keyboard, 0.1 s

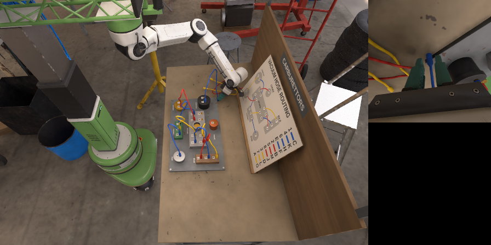R 169 1083 900, -40 91 8, -44 -12 -89, 24. Base. Camera 1125, -5 84 55, 100 7 0

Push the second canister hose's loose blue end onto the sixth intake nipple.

> a2 f6 w1 x2
